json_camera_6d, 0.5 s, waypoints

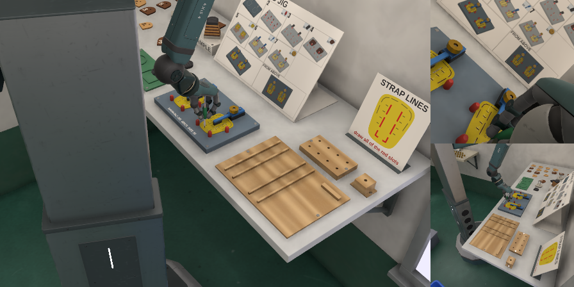R -33 -84 1472, -1 74 68, 82 -38 42, 2, tips 15 37 124, 24 52 125, 6 57 125. Base. Camera 1823, 2 -74 -67
{"arm": {"position": [-0.033, -0.084, 1.472], "rotation": [-0.567, -0.562, 0.602, 0.824, -0.376, 0.425], "gripper": 0.002, "thumb": [0.015, 0.037, 0.124], "index": [0.024, 0.052, 0.125], "middle": [0.006, 0.057, 0.125]}, "base": [0.000, 0.000, 0.000]}

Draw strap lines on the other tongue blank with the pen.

{"arm": {"position": [-0.030, -0.086, 1.471], "rotation": [-0.564, -0.563, 0.604, 0.826, -0.373, 0.423], "gripper": 0.000, "thumb": [0.014, 0.045, 0.122], "index": [0.023, 0.050, 0.125], "middle": [0.006, 0.051, 0.122]}, "base": [0.000, 0.000, 0.000]}
